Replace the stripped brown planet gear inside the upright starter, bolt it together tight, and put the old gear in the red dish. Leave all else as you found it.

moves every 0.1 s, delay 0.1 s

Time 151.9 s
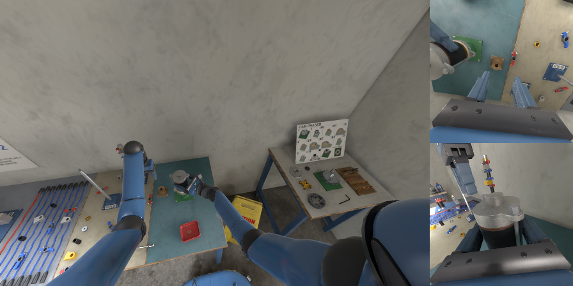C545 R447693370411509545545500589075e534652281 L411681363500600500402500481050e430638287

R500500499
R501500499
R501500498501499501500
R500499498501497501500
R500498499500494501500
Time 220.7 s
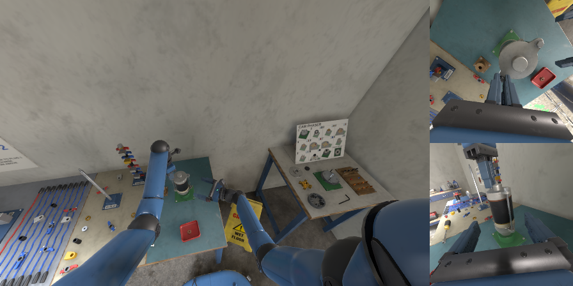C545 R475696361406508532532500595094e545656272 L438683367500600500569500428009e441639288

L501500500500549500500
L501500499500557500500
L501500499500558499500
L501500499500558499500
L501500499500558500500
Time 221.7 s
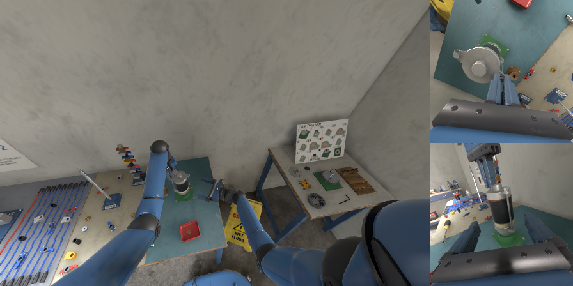C545 R474696361406508532532500595094e545656271 L438683367500600500410500456009e441639288

L501500498499558500500
L500500498499558500500
L500500498500558500500
L500500498500557500500
L500500498500558500500
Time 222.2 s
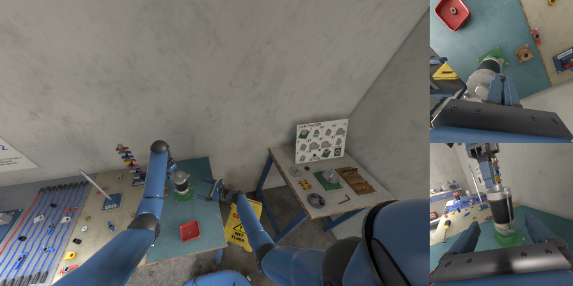C545 R474696361406508532532500595094e545656272 L438683367500600500414500551009e441639288

L500500498500558500500
L499500498500558501500
L499500498500557501500
L499500499500557500500
L499500499499558500500
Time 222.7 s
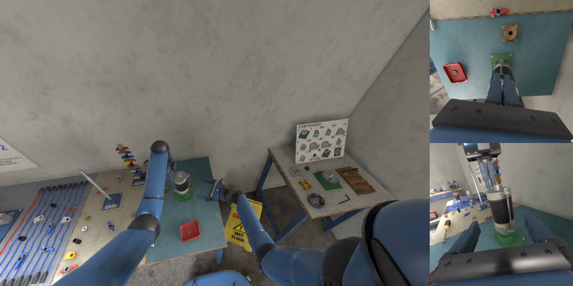C545 R474696361406508532532500595094e545656272 L438683367500600500516500599009e441639288

L499500499500558500500
L499500499500557500500
L499500499500553500512
L500500500500533500500
hold
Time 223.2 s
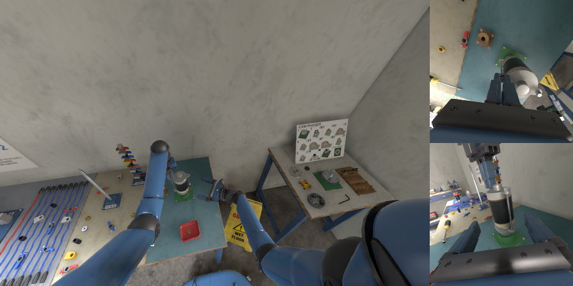C545 R474696361406508532532500595094e545656272 L438683367500600500594500533009e441639288

hold
L500499500500496500500
L500499500500476500500
L500499500500455500500
L500500499500445500500
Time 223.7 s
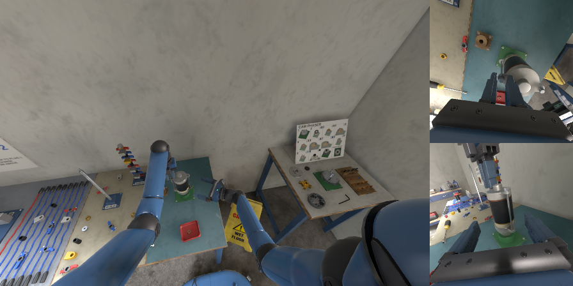C545 R474696361406508532532500595094e545656272 L438683367500600500592500539021e441638289

L500500499500443500500
L500500500500443500500
L500499500500443500500
L500499500500443500500
L500500500499444500500
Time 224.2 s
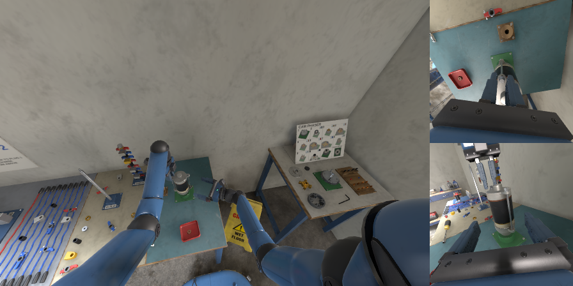C545 R474696361406508532532500595094e545656272 L438683367500600500510500599021e441639288

L500500500499444500500
L500500500500443500500
L500500499500443500500
L500499499500443500500
L500499500500443500500
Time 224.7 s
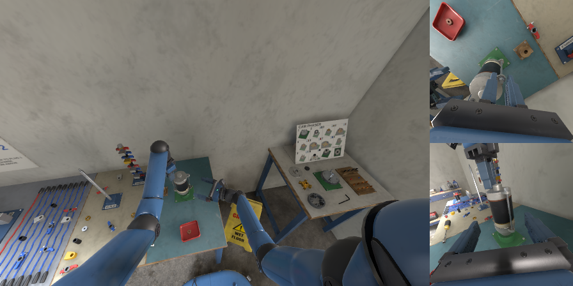C545 R474696361406508532532500595094e545656272 L438683367500600500417500556021e441639288

L500500500500443500500
L500500500500443500500
L500500500500443500500
L500500500500443500500
L500499500500444500500
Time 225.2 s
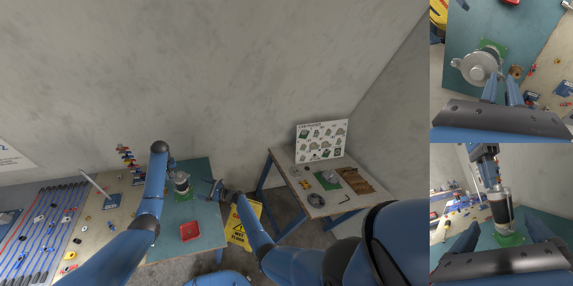C545 R474696361406508532532500595094e545656272 L438683367500600500412500452021e441639288

L500499500500444500500
L501500500500443500500
L501500499500443500500
L500499499500443500500
L500500500500443500500
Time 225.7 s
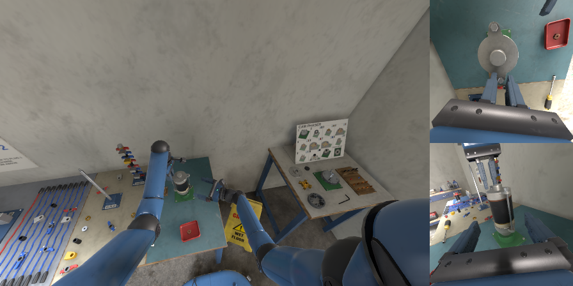C545 R474696361406508532532500595094e545656272 L438683367500600500501500400021e441639288

L500500500500447500479
L500500500500466500500
L500499500500486500500
hold
hold
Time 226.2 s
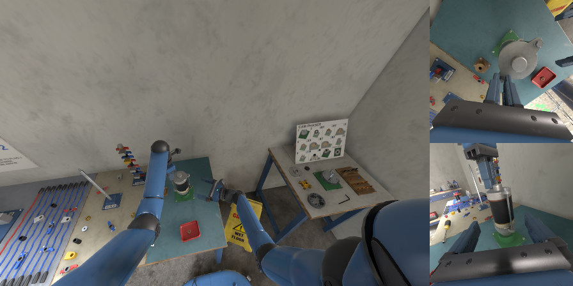C545 R474696361406508532532500595094e545656272 L438683367500600500568500427012e441638289

L500499499
hold
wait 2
L500499499500524500500
L500499499500548500500
L500499499500556500500
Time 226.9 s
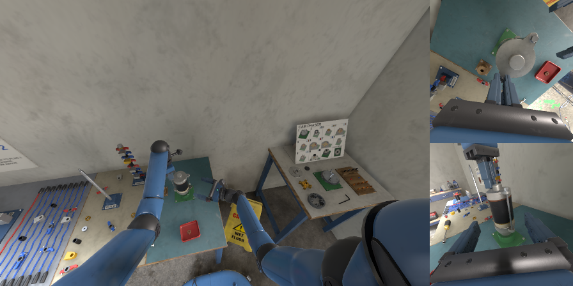C545 R474696361406508532532500595094e545656271 L438683367500600500549500413009e441638288

L500499499500557500500
L500499499500557500500
L500499499500557500500
L500499499500557500500
L500499499500557500500
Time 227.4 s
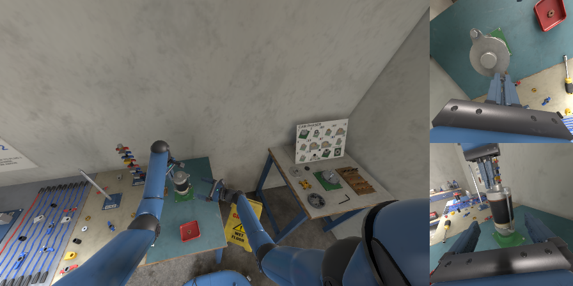C545 R474696361406508532532500595094e545656271 L438683367500600500446500416009e441639288

L500499499500557500500
L500499499500558500500
L500499499500557500500
L500499499500557500500
L500499499499557500500
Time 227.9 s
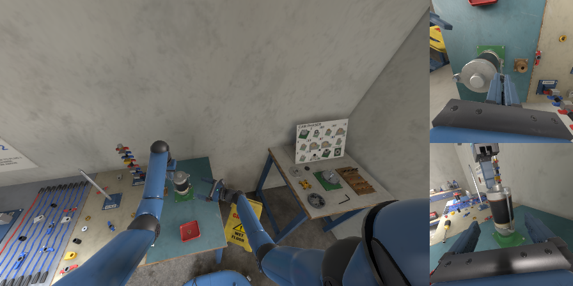C545 R474696361406508532532500595094e545656271 L438683367500600501400500509009e441639288

L500499499499557500500
L500499499500557500500
L500499499500557500500
L500499499500557500500
L500499499500557500500
